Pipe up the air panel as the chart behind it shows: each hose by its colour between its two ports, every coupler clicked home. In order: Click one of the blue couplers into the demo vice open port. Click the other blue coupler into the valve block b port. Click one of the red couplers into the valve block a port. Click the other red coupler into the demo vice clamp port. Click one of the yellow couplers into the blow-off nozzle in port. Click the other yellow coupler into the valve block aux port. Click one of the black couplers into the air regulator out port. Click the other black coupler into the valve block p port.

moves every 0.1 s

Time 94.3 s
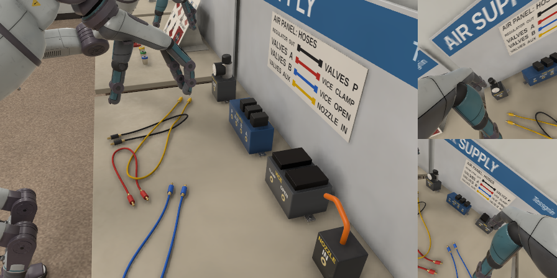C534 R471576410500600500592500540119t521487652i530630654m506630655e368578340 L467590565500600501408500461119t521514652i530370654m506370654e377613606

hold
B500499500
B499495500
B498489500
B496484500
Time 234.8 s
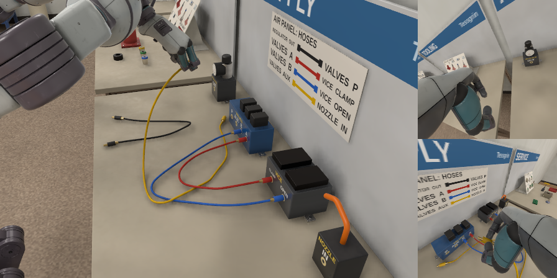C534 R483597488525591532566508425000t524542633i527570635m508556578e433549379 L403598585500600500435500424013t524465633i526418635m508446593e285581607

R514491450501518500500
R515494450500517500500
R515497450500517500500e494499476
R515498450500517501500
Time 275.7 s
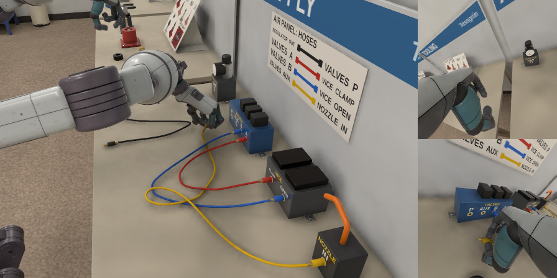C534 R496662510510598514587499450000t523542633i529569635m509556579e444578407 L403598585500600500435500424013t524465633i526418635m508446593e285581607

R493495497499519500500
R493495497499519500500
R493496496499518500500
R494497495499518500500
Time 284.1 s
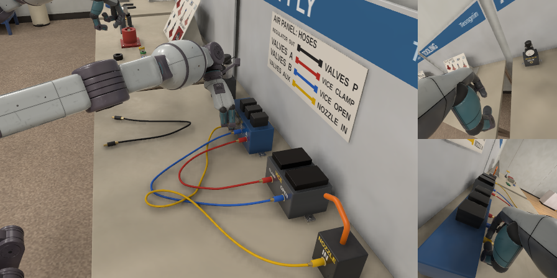C534 R515661508512599498516496401000t526543633i529570636m509556579e433592449 L403597585500600500435500424013t524465633i526418635m508446593e285581607

hold
R501500500500500500500
hold
hold
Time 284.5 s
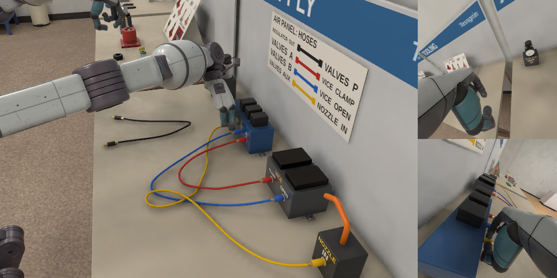C534 R515661508512599498517496402000t526543633i529570636m509556579e433592449 L403597585500600500435500424013t524465633i526418635m508446593e285581607

R503499500500497501500
R504499500500494502500t503511495i501489494
R503499500500495501500t501504498i500496498
R499500500t500499500i501500500
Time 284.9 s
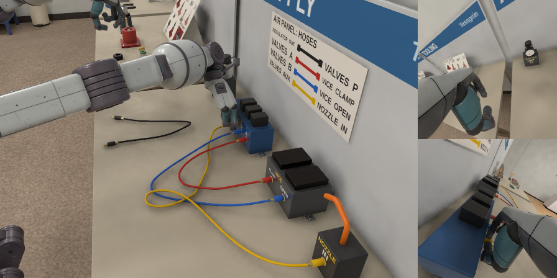C534 R515661508511599498523496403000t526543633i528570636m509556579e433591447 L403597585500600500435500424013t524465633i526418635m508446593e285581607

R495501499i500501500
R491502499t500499500
R488502498t500499500i500501500
R488502498t498503499i499496498m500498514e506499489
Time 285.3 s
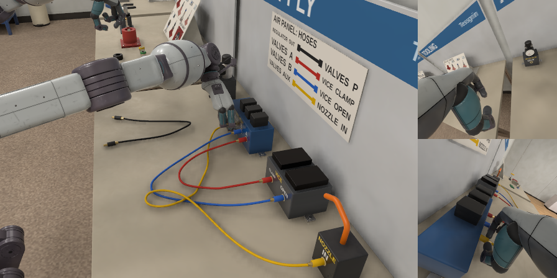C534 R512661507511599498523496403003t526541633i528572636m509556579e435589444 L403598585500600500435500424013t524465633i526418635m508446593e285581607

Rt499510497i500490495m500498511
Rt500515494i501486492m500499504
R502500501t502514494i503487493m500500496
Rt502513494i503487493
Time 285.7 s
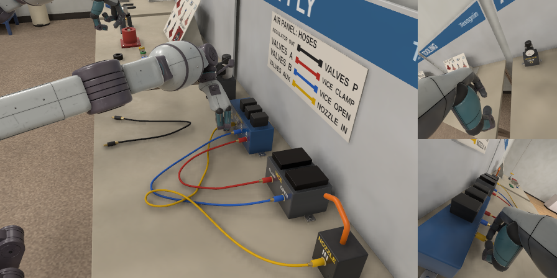C534 R511662507511599498523496403000t524547632i529568634m509554586e436590442 L403597585500600500435500424013t524465633i526418635m508446593e286582607

R503498501t502513494m500500496
R506497502m500500496
R507498503t501514493i495487493m500500496
R508499503m500501497
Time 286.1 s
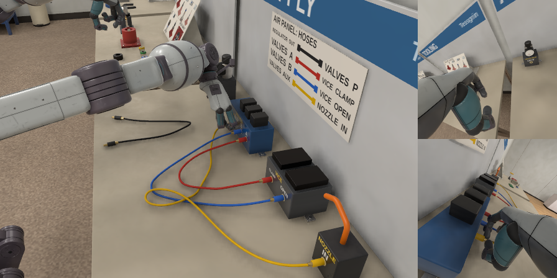C534 R511661507510599498522496403000t525547632i534567635m509554582e436590442 L403597585500600500435500424013t524465633i526418635m508446593e286582607

R508500503i497486492m500501498
R509500502t503514493i500485491m500501498
R509501502
R508501502t505512494i503487493
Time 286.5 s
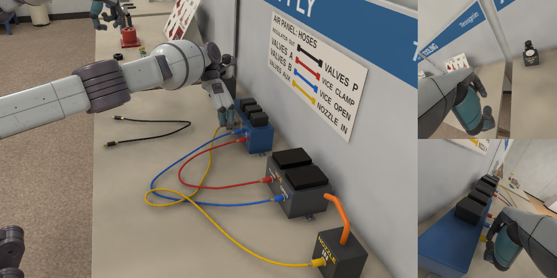C534 R513660508510599498523496403000t521548632i527568635m509555579e435591445 L403597585500600500435500424013t524465633i526418635m508446593e285582607

R508502501t505509496i502489495m500500501
Rt504506497i501492496m500500502
Rt504504499i501494498m500500504
Rt504503499i501495498m500499505
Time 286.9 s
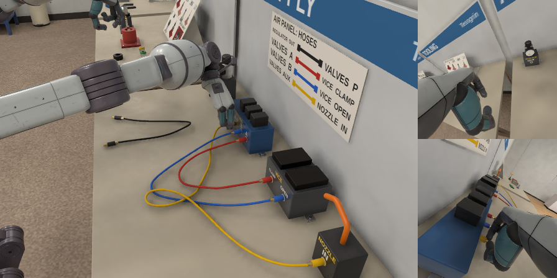C534 R513660508511599498523496403000t521547633i527568636m509555581e434591445 L403597585500600500435500424013t524465633i526418635m508446593e285582607

Rm500499505
R505503500m500500504
R502503500m500500503
R499503500
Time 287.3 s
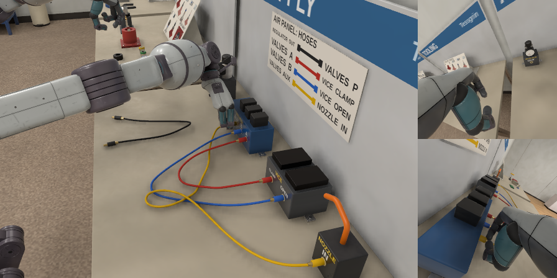C534 R513660508511599498523496403000t523547633i527568636m509554586e435590444 L403597585500600500435500424013t524465633i526418635m508446593e286582607

R497503499
R497502500
hold
hold
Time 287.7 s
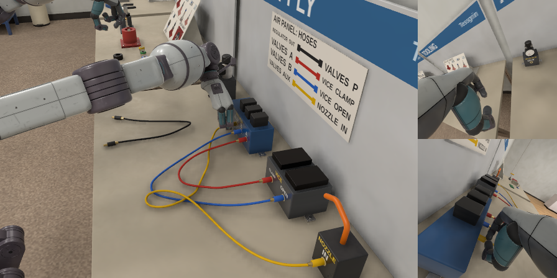C534 R512661508511599498523496403000t524546633i528568636m509554587e435590443 L404598585500600500435500424013t524465633i526418635m508446593e286582607

R499501500
Ri501496498m500500501 L500501500500501500500
R500501501t500500499i500500499m500500502 L501503496500503500500
Rt500493501i499508499m500500504 L501505492500505500500
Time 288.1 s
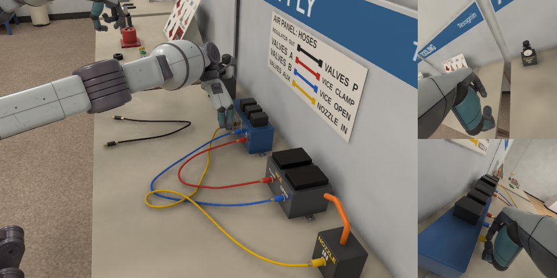C534 R512661508510599498523496403000t525546633i528568635m509554589e435590443 L404598584500600500433500426013t524465633i526418635m508446593e285582607

Rt500489501i498514500m499500505 L503510485500510500500
R499500500t500489501i498514500 L504516478499515499500
R498498499i499508500 L505519474498517499500
R497494499t500497499i500502500 L505518473498518499500e495506501
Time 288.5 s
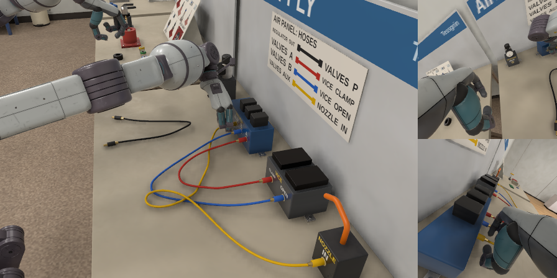C534 R512660508511599498523496403013t524535634i526583635m508554593e435590443 L406605574500600499418500443013t524465633i526418635m508446593e284585607

R496489499 L506519472498519499500e496505501
R492486498 L506519472498519499500
R483485496 L505519472497519499500
R474485492 L505519472497519499500
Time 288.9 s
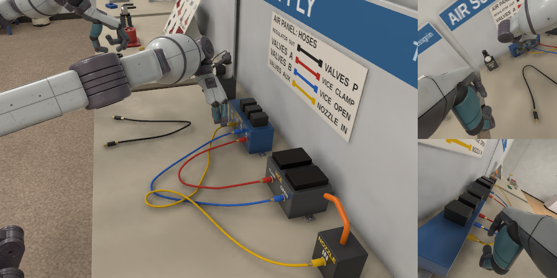C534 R506654506511599498523496403014t524534633i526582635m508554593e436584439 L408613562501600496405499468013t524465633i526418635m508446593e284587608

R470482486500498501500 L506519472498519499500
R469481478500494502500 L506519471498519499500
R476479470500489502500e504465452 L506519471497519500500e508504501
R485478464500486502500e499459450 L506519471497519500500e510503501
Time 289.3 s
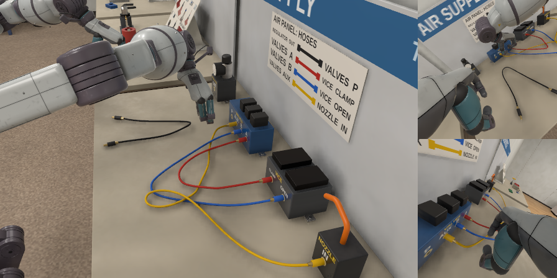C534 R495646496511599500535496406014t524534633i526582635m508554593e439572421 L411622550499600494400499496013t524466633i526418635m508446593e287590608

R490477460500484503500e498464446 L506519472497519500500e511504500
R492477459500483503500 L506520472497518500500
R492477459499482503500 L507519472498518500500
R493477460499482503500e496488440 L507519472498519500500
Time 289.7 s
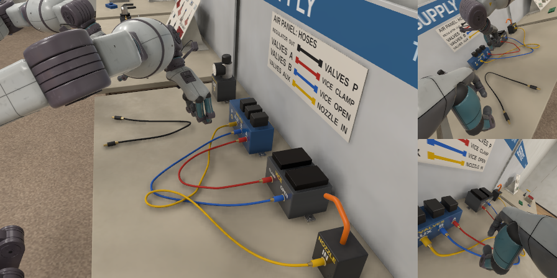C534 R491637480508600501556496417014t524534633i526582635m508554593e438559396 L414629539498600492402499521013t524466633i526418635m508446593e293592608

R493477460500482502500e494492439 L507519472498519501500
R493477459500483502500 L507519472498519501500
R492477459499483502500 L506519471498518501500
R492477460499482502500 L506519472497518501500
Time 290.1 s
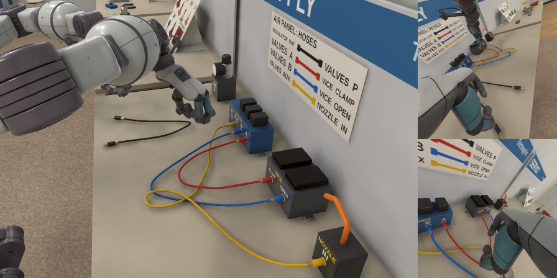C534 R488626460505600502578497438014t524534633i526582635m508554593e435555369 L417638525494599491414499551013t524466633i526418635m508446593e304595607

R492477461499482502500e486508441 L506520472498519501500e528507495
R493478460499483502500e488522440 L506520472498519501500e529507493
R493478459499483502500e486523442 L507519472498518501500e532509493
R493478459499482501500e483525445 L507519471498518501500
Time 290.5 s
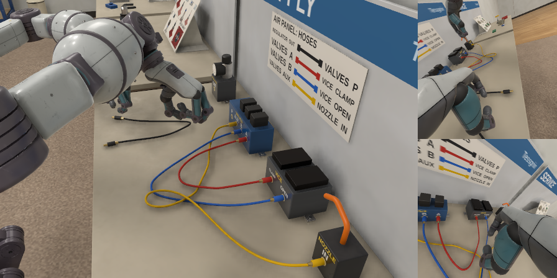C534 R485615443503600502592498461014t524534633i526582635m508554593e429562344 L420647512490599491432500573013t524466633i526418635m508446593e317599605

R492477461499482501500e483530449 L506519472499518502500
R492478460499483502500e482531453 L506519472499518502500
R494477460499483502500e480529456 L507518473499518501500
R493478460499483501500e477523460 L506517475499516501500
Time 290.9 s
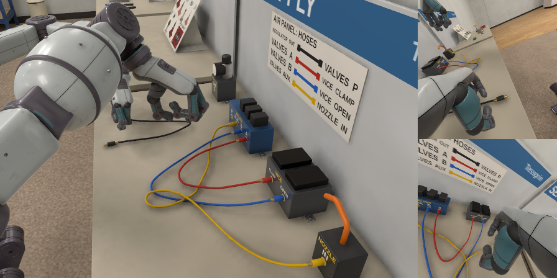C534 R482605425501600500599499487014t524534633i526582635m508554593e421574323 L423655500485599493454500589013t524466633i526418635m508446593e332604600

R493479462499483501500e477520465 L504513482499511501500
R493480467499485501500e480519471 L502507489500507501500
R494486476500489501500e486513482
R497491485500493501500 L500501499500501500500
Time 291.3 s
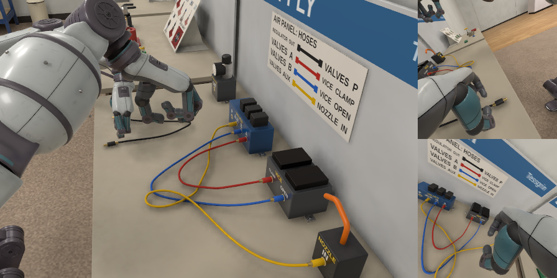C534 R479598412500600500600500507014t524534633i526582635m508554593e412582310 L423658496484598494463499593013t524466633i526418635m508446593e340607597

R499496494
hold
hold
R500500500
L500500499
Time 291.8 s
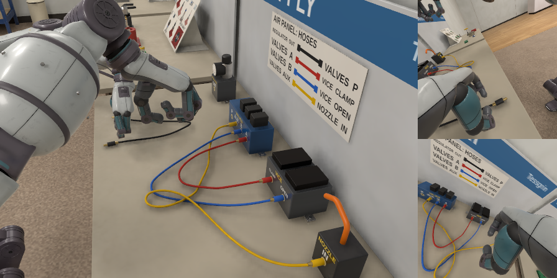C534 R479597412500600500600500509014t524534633i526582635m508554593e411582309 L423658496484598494463500593013t524466633i526418635m508446593e340607597

L496503497
L492507495
L488512494
L487515493500499500500
